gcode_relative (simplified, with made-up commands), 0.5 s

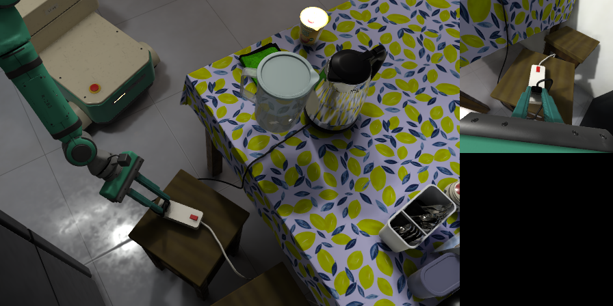R 691 -339 519, 67 21 -71, 30 -95 0, 28. Camera 1053 -529 1622, -26 35 -90, 78 63 2

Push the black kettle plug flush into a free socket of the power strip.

G91 G1 X0.6 Y-0.2 Z7.9 A0.3 B-0.6 C0.0 S18.8
